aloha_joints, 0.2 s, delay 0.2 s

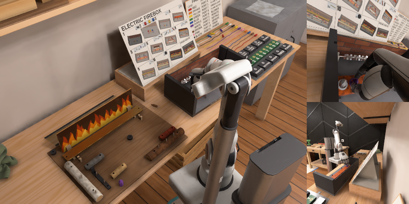R joints 35 0 125 25 28 -41, 526 -234 79, 5 13 -99, 91 -42 -1, 4, tips 22 48 176, 23 84 178, 9 64 89, -15 61 79, -31 60 72. Torso joints 411. Base. Camera -438 666 1199, 61 -40 -68, -54 -84 0
[0.619, -0.008, 2.174, 0.440, 0.489, -0.716, 0.03, 0.022, 0.048, 0.176, 0.023, 0.084, 0.178, 0.009, 0.064, 0.089, -0.015, 0.061, 0.079, -0.031, 0.060, 0.072, 0.411, 0.000, 0.000, 0.000]

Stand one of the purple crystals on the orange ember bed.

[0.620, 0.002, 2.182, 0.469, 0.471, -0.738, 0.00, 0.023, 0.058, 0.173, 0.024, 0.074, 0.175, 0.009, 0.063, 0.089, -0.015, 0.061, 0.079, -0.031, 0.060, 0.072, 0.411, 0.000, 0.000, 0.000]
